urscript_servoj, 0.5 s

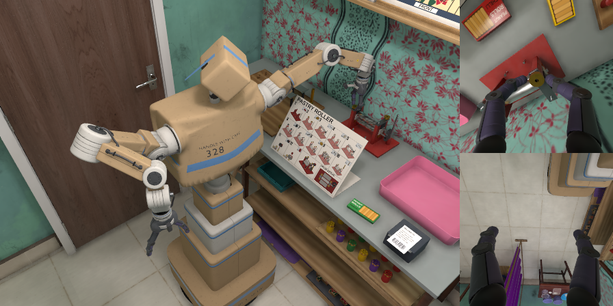R joints -13 134 16 133 -56 27 64, 274 -383 229, 0 0 -100, 0 100 0, 126, tips 0 -74 146, 0 74 147. L joints -9 114 -58 56 -35 55 43, 109 787 162, 0 0 -100, -85 52 0, 31, tips 0 24 146, 0 -24 147. Torso joints 503. Base. Camera 996 -640 1345, -58 42 -69, 60 80 -2
servoj([-0.2285, 2.3379, 0.2805, 2.3243, -0.9820, 0.4800, 1.1122]) # right
rq_move(0) # right
set_thumb([0.000, -0.074, 0.146]) # right
set_index([0.000, 0.074, 0.147]) # right
servoj([-0.1554, 1.9948, -1.0096, 0.9696, -0.6065, 0.9569, 0.7432]) # left
rq_move(193) # left
set_thumb([0.000, 0.024, 0.146]) # left
set_index([0.000, -0.024, 0.147]) # left
set_torso([0.503])
set_base([0.000, 0.000, 0.0000])

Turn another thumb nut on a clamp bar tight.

servoj([-0.2297, 2.3385, 0.2808, 2.3233, -0.9817, 0.4801, 1.1118]) # right
servoj([-0.1450, 2.0006, -1.0187, 0.9844, -0.5977, 0.9468, 0.7204]) # left
rq_move(238) # left
set_thumb([0.000, 0.017, 0.146]) # left
set_index([0.000, -0.017, 0.147]) # left
set_base([0.000, 0.000, -0.0001])
